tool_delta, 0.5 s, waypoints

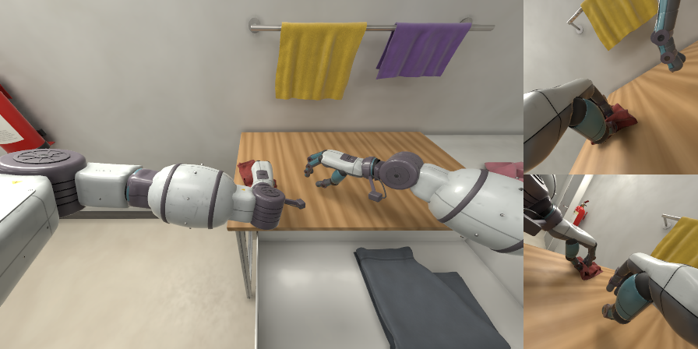R 188 453 485, -35 88 32, -66 -47 59, 30, tips 21 33 153, 30 83 155, 6 84 154. L 0 491 503, -8 85 53, 12 53 -84, 2, tips 23 -50 151, 29 -73 154, 6 -71 153. Base. Head 0 42. Camera 673, 0 67 74, 100 0 0

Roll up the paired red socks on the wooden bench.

R501501500500500500501t500500499i500501500 L504504486493499496498t502474489i500521492m500508496 E498500
